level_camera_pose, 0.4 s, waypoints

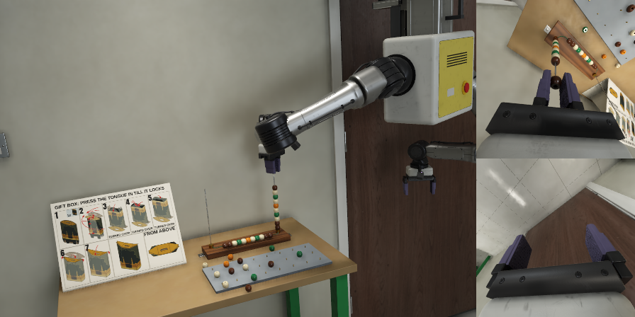R 692 653 1823, 0 100 0, -99 0 14, 94. L 90 465 1673, 0 100 0, -65 0 -76, 19. Base. Camera 1503, -2 24 97, 100 9 0
R673663706500600500401500514094 L522616668500600500435500424019 B500500500

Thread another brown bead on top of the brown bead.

L522623668500600500435500424015
